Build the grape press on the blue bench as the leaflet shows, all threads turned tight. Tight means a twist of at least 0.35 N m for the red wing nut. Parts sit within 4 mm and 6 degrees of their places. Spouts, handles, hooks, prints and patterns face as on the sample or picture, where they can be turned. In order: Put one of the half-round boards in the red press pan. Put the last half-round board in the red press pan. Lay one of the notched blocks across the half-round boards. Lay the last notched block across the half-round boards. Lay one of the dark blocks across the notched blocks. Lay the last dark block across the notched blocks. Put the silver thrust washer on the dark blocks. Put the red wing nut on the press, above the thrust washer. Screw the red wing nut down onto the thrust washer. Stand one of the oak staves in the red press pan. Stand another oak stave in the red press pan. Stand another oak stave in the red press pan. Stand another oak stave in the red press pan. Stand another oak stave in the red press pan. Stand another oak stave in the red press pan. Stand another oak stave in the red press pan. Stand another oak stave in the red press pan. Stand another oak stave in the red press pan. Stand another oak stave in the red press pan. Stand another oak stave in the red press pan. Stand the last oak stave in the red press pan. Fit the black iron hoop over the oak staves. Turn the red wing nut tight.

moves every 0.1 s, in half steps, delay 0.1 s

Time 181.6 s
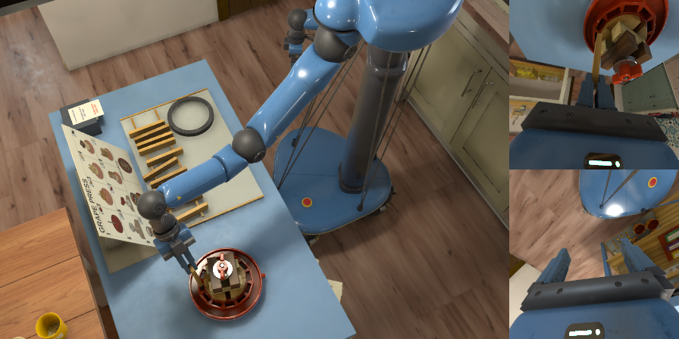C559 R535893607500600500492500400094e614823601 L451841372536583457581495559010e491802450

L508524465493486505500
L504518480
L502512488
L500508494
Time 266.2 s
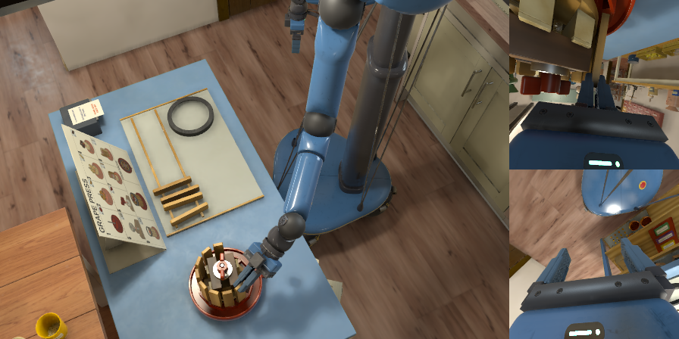C559 R535863607500600500492500400094e614793601 L481854365436550442567500425010e542808474

hold
L500498500
L500490500
L502480501
L500454503
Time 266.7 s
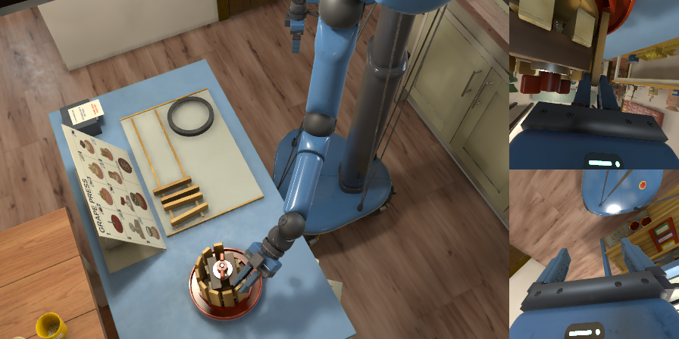C559 R535863607500600500492500400094e614793601 L481854365436550442567500425017e543808474

L499426504498502499504
L491404516491510492500
L483394533480520480500
L474412556467532467500
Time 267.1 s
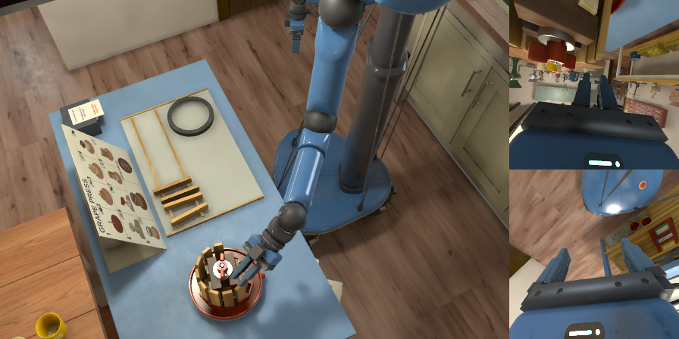C559 R535863607500600500492500400094e614793601 L481839367435550443564496423018e543809477

L467442574458542460500
L459474586454548456500
L455496590451548456500
L456514593451548456500
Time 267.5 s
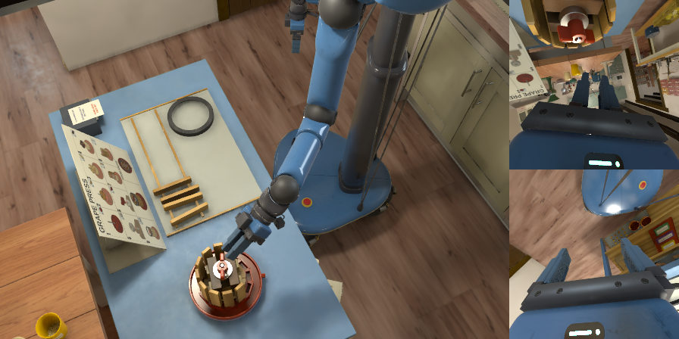C559 R535863607500600500492500400094e614793601 L474825382434553447533457416021e544811485

L457524595452548457500
L457530595453550460500
L457536595454550461500
L457542595456548463500
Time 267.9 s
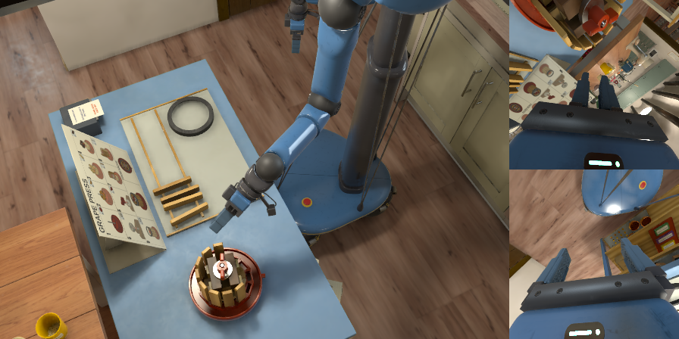C559 R535863607500600500492500400094e614793601 L464830403433556451486425435021e549812496

L458544593454548464500
L458548593453550466500
L457550592455550467500
L458552590455550467500
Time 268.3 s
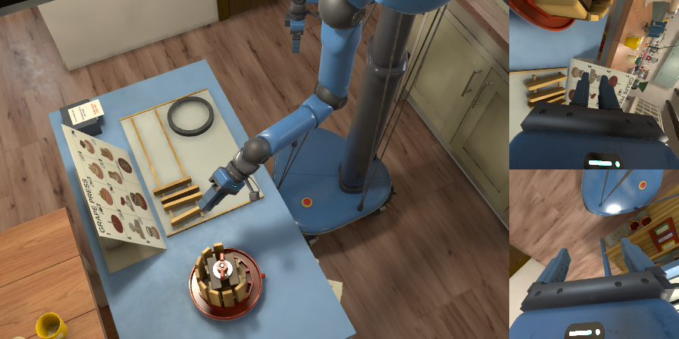C559 R535863607500600500492500400094e614793601 L455839423432558456446419476021e555812502

L460554592455550467500
L459554589453550469500
L459556586452552470500
L462556583452554470500
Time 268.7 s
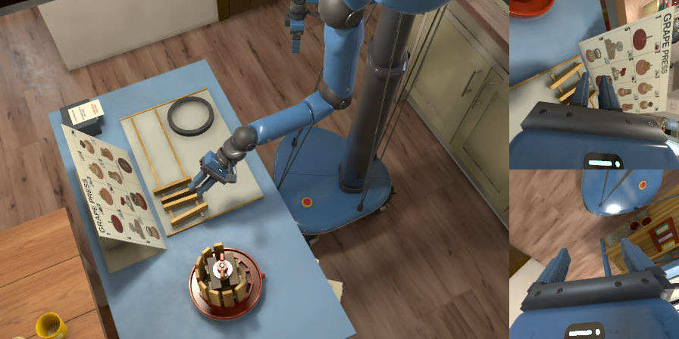C559 R535863607500600500492500400094e614793601 L446851443431561460428436528021e558811502

L464556580452554470500
L468554572453552471500
L473548563458548475500
L479538550466540479500
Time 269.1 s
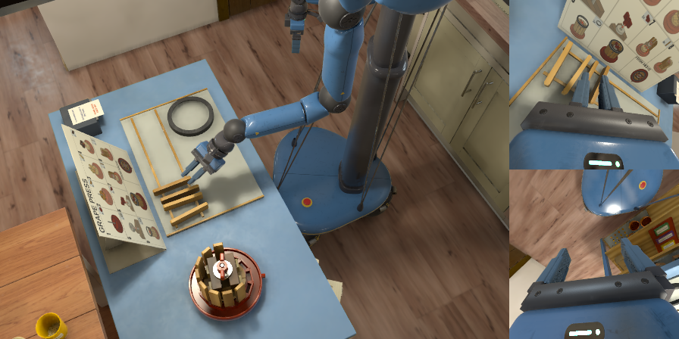C559 R535863607500600500492500400094e614793601 L438864461430563466438472573021e556812499

L486532535472532484500
L490524521481524489500
L495516512488514493500
L498510506494508498500
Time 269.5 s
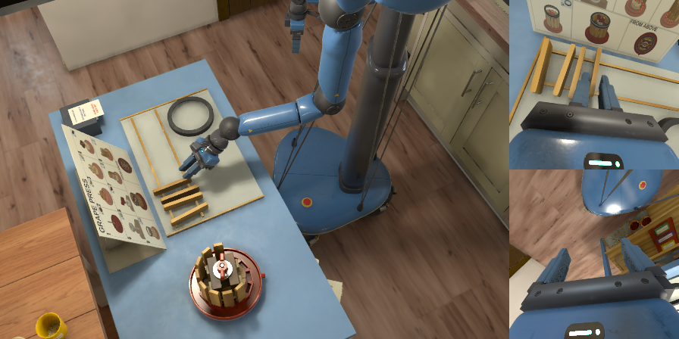C559 R535863607500600500492500400094e614793601 L435871469430564469457497590021e552812498

L499508502
hold
hold
hold
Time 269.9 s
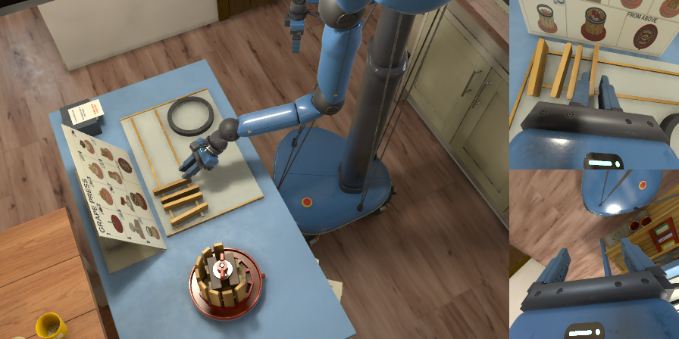C559 R535863607500600500492500400094e614793601 L434873469430564470461500592021e551812498

L502506501
L502518501
L500530500
L501538498
L500536500
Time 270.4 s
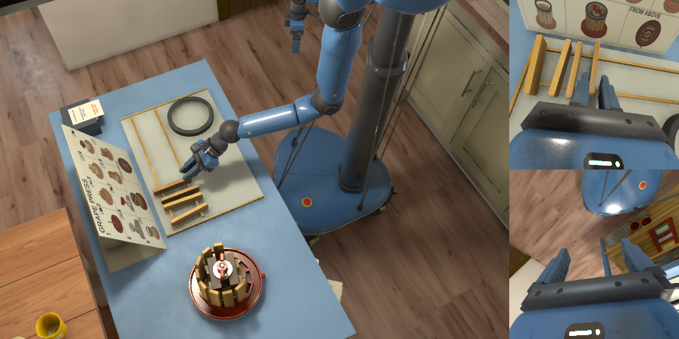C559 R535863607500600500492500400094e614793601 L434876470430564470460500592021e550812498

L500530500500500500479
L500520500
L500512500
L500504500
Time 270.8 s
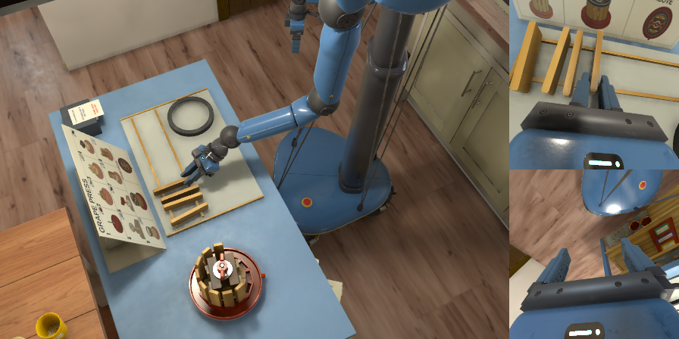C559 R535863607500600500492500400094e614793601 L434883469430564470460500592021e548812497

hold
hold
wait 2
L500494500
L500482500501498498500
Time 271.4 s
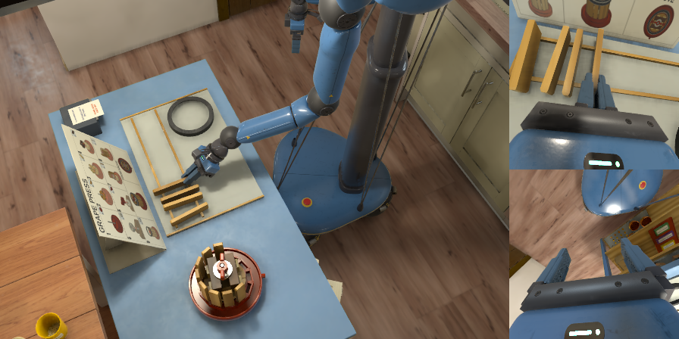C559 R535863607500600500492500400094e614793601 L434884469430564470460500592010e547812497

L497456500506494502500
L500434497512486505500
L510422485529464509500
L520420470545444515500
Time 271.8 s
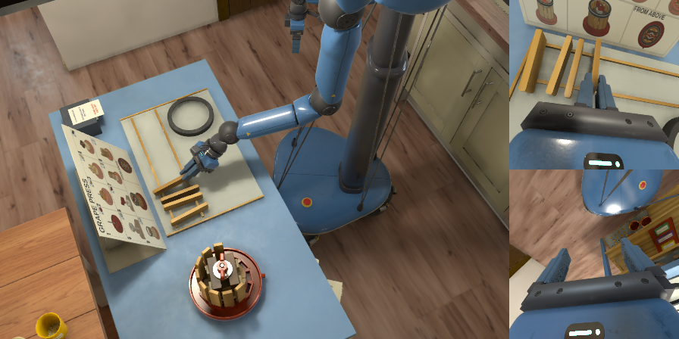C559 R535863607500600500492500400094e614793601 L434875469430565469456495589012e550812498

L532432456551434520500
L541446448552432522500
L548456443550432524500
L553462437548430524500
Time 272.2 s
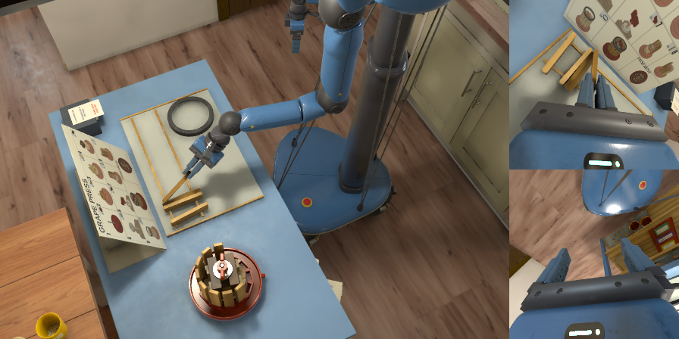C559 R535863607500600500492500400094e614793601 L441860461437569463425460552010e555812499

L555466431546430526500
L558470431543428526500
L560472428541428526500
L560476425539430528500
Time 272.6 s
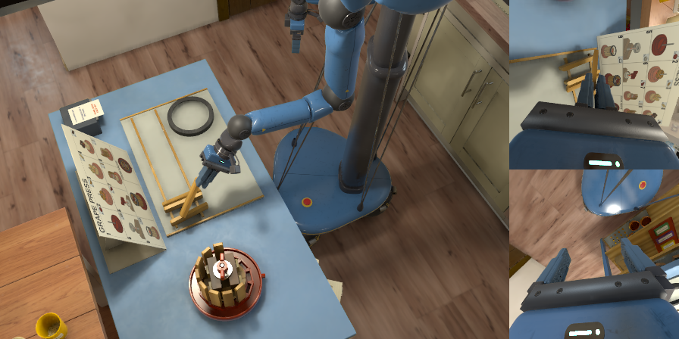C559 R535863607500600500492500400094e614793601 L453852446445572457424436490010e559811501

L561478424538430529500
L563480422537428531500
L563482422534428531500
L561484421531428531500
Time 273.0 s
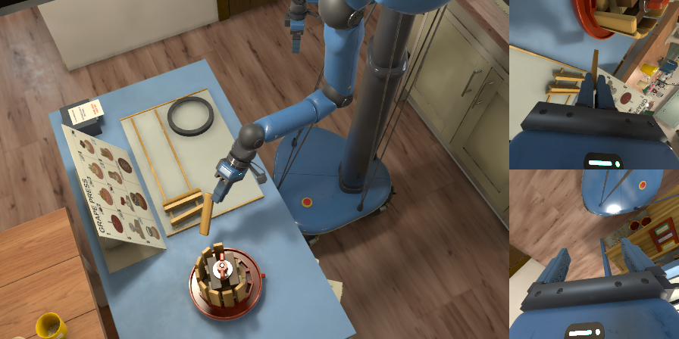C559 R535863607500600500492500400094e614793601 L467847430454574452459434437010e559811504

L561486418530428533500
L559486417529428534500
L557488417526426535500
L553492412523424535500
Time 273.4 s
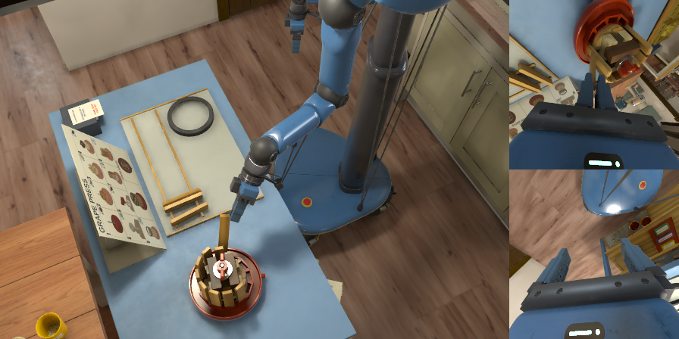C559 R535863607500600500492500400094e614793601 L480844412462576448516450415011e554812503

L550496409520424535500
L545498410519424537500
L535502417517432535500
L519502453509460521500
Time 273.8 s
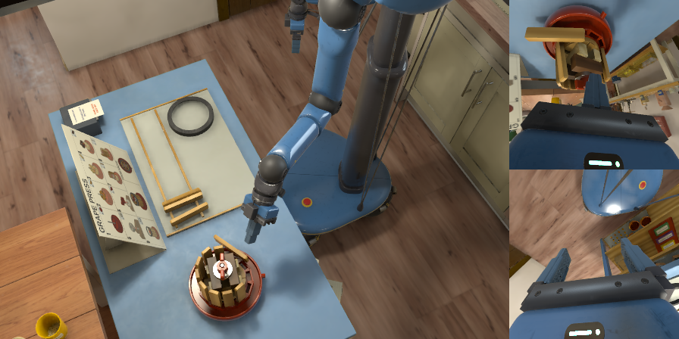C559 R535863607500600500492500400094e614793601 L491843393472577442571476434000e548812494

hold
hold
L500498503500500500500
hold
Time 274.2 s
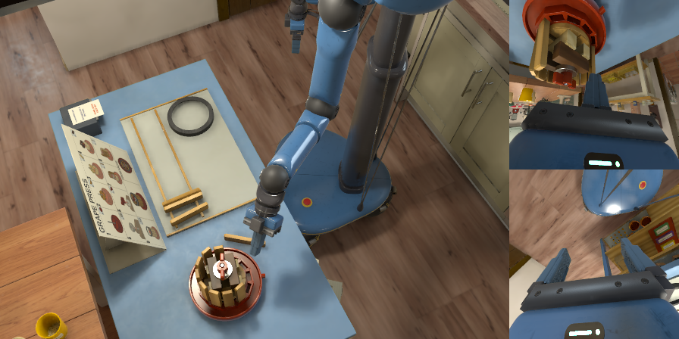C559 R535863607500600500492500400094e614793601 L493843387476577441584486447000e546811491

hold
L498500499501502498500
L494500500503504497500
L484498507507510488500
